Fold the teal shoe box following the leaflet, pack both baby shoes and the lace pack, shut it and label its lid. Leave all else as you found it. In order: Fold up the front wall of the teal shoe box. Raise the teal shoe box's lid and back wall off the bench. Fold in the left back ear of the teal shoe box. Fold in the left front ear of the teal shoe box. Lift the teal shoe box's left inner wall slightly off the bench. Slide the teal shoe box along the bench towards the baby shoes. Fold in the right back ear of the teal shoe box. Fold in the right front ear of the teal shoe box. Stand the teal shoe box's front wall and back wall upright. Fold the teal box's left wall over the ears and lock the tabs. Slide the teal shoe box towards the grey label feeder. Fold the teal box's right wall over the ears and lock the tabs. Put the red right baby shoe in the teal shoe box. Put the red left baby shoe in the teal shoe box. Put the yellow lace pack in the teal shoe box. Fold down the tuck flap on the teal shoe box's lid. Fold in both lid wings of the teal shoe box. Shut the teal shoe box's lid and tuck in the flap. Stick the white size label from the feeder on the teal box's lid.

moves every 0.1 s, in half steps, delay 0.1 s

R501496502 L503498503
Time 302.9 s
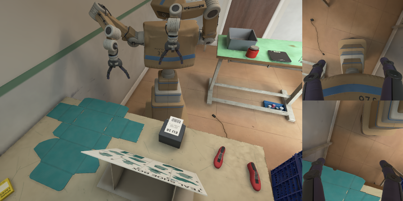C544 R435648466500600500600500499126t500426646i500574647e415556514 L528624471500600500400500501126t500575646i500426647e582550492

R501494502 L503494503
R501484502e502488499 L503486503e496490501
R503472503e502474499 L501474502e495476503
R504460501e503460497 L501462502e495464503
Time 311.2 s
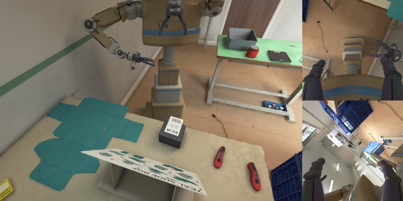C544 R499631482595523478502564577126t500426646i500574647e394577519 L528577471500600500400500501126t500575646i500426647e581503495

R534558506537476552500
R514550496524484555500e536494425
R496542484515490554500e536490433
R486532475507496554500e540484435
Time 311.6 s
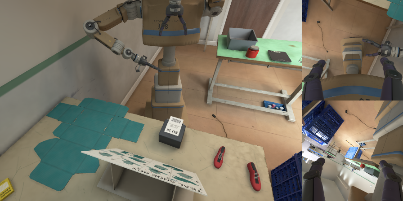C544 R505644482582557500472539588126t500426646i500574647e401577503 L528577471501600500400501501126t500575646i500426647e581503496

R477522466501500552500e539474436
R472514459494502548500e542474441
R471506456490504543500e537478452
R472496454487506538500e535476458
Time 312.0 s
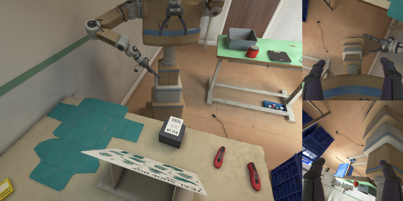C544 R499650474558581500461528588126t500426646i500574647e408573490 L528577471500600500400500501126t500575646i500426647e581503496

R474490455486506533500e532476463
R477488458488506528500e532478468
R482486463487506523500e522482475
R484486470489506518500
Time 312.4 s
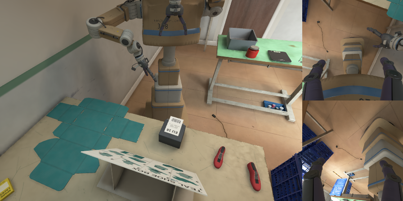C544 R493648465539591490459527587126t500426646i500574647e415569483 L528577471500600500400500501126t500575646i500426647e581503496

R491488481492504512500
R495490488493502508500
R499494496
hold
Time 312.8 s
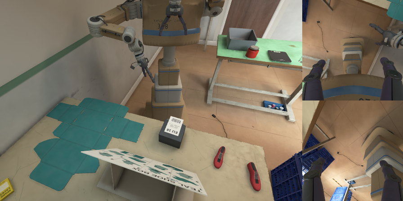C544 R490647460532593484459529586126t500426646i500574647e418566480 L528577471500600500400500501126t500575646i500426647e581503496

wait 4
R503496505
R505494506
hold
hold
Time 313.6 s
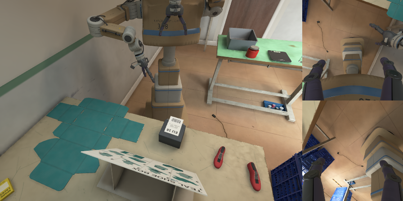C544 R490646461532593484459529586126t500426646i500574647e418566480 L528577471500600500400500501126t500575646i500426647e581503496

R501500502t500501500i500499500 L504506499t500499500i500501500
R501512502t500512500i500488500 L511546484498492501500t500488500i500512500
R501524502 L517592470496484501500
R502530501t500511500i500489500 L522618461494480500500t500489500i500511500
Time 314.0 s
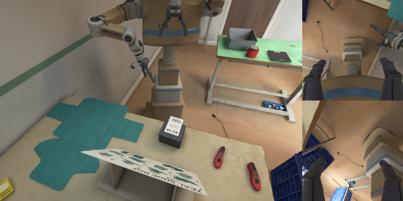C544 R490647461532593484459529586126t500428646i500571647e418566480 L529580470500600500400500499126t500572646i500429647e582504493

R502532501t500507499i500490499 L522622459494478500500t500493499i500510499
R501532504t500506500i500489500 L520620460492478500500t500494500i500511500
R501530504t500505500i500489500 L520620460492478500500t500495500i500511500
R501530504t500506500i500488500 L522622459492480500500t500494500i500511500
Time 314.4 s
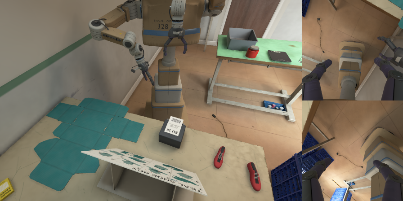C544 R490654460532594484459529586098t500441646i500556647e418571481 L533605461501600496401500484098t500559646i500444647e583517480

R501530502t500507500i500489496 L522620459494480500500t500493500i500505500
R501532502t500508500i500489492 L522620459494480500500t500492500i500505500
R502530501t500508500i500487485 L521622458492478500500t500492500
R501518502t500508498i500489487 L521622456492478500500t500497500i500512499
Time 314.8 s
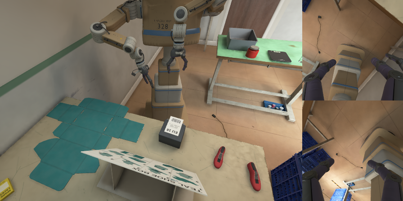C544 R490661461532594484459529586076t500449646i500542644e419576481 L537630452503600493405500470082t500551646i500453647e581533471

Rt500508495i500496494 L521622456491480502500t500501500i500501500e494612477
Rt500508492i500498497 L521618456491480502500t500499500e503626482
Rt500509489 L522614461492480500500t500493500i500509500e502628494
Rt500510491i500498499 L516572475494488500500t500483499i500524496
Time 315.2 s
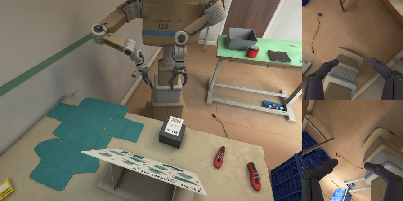C544 R490664461532593484459529586056t500460642i500532632e419577482 L540656443504599489410499456074t500548646i500457647e580555467

Rt500512498i500489496 Lt500499500i500498500
Rt500499499i500500499 L502498499
Rt500499496 L502496501t500509500
Rt500499496i500502500 Li500492500
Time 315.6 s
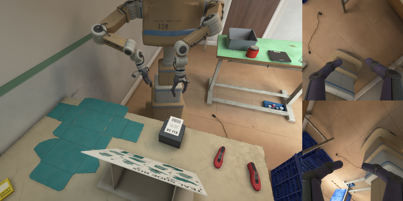C544 R490664461532593484459529586038t500471635i500526629e419577482 L542665440505599487412498452062t500542646i500463647e580565467

Rt500500497i500503501 B502500497
Rt500500499 B506499492
R502498501 B512499485
Rt500500499 B517499479
